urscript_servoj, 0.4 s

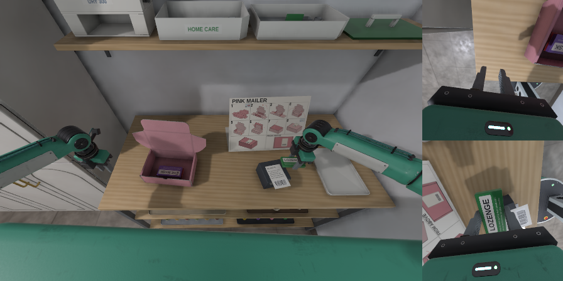R joints 50 60 -71 103 67 -78 131, 522 -362 131, 0 0 -100, -100 -2 0, 49. L joints 20 75 -41 110 70 -77 25, 446 470 148, -1 0 -100, -9 -100 0, 28. Torso joints 815. Base. Head 2 52. Camera 129 3 779, 61 2 -79, 4 -100 0
servoj([0.8725, 1.0544, -1.2411, 1.8022, 1.1765, -1.3683, 2.2875]) # right
rq_move(141) # right
servoj([0.3456, 1.3065, -0.7083, 1.9133, 1.2140, -1.3407, 0.4336]) # left
rq_move(189) # left
set_torso([0.815])
set_base([0.000, 0.000, 0.0000])
set_head([0.0378, 0.9090])

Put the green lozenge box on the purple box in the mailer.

servoj([0.8812, 0.8534, -1.2805, 1.9087, 1.0777, -1.4796, 2.5788]) # right
rq_move(147) # right
servoj([0.3452, 1.3073, -0.7080, 1.9137, 1.2149, -1.3403, 0.4334]) # left
set_base([0.000, 0.000, -0.0002])
set_head([0.0394, 0.9080])
